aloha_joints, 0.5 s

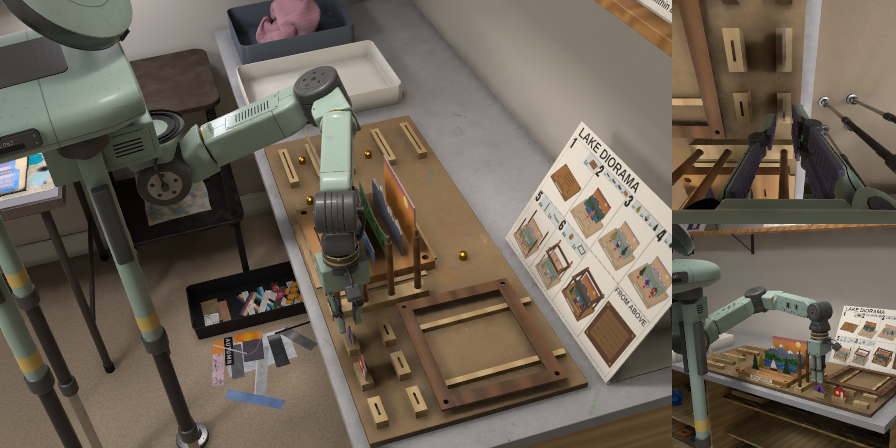R joints 8 108 88 106 72 87 -16, 443 -425 95, 0 0 -100, -99 14 0, 20. Torso joints 618. Base. Camera 117 -1370 1126, 25 73 -63, 92 -39 -9
[0.142, 1.884, 1.533, 1.854, 1.261, 1.523, -0.279, 0.17, 0.618, 0.000, 0.000, 0.000]

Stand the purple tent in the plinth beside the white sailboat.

[0.143, 1.842, 1.587, 1.877, 1.312, 1.472, -0.298, 0.17, 0.618, 0.000, 0.000, 0.000]
